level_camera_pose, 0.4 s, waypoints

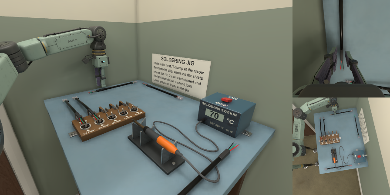R -241 239 786, -2 100 3, 63 4 -78, 24. Base. Camera 283, 0 38 92, 100 0 0
R440560446498600503563504422024 B500500500

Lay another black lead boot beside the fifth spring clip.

R440562446498600503564504423024
